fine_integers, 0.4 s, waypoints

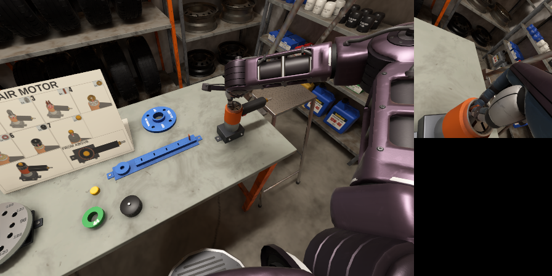R 554 -229 171, 5 -3 -100, 90 -44 6, 0, tips 13 34 104, 14 46 105, 6 37 56, -8 35 50, -18 34 46. Base. Camera 123 -23 581, 59 -17 -79, -28 -96 0
55425,-22896,17110,26200,16364,438,0,1278,3432,10403,1376,4615,10526,564,3661,5570,-803,3478,4975,-1769,3379,4573,0,0,0

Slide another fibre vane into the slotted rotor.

55448,-22882,16638,26202,16352,445,0,1355,3992,10227,1434,4105,10320,560,3657,5553,-809,3490,4943,-1737,3383,4582,5,-14,-1
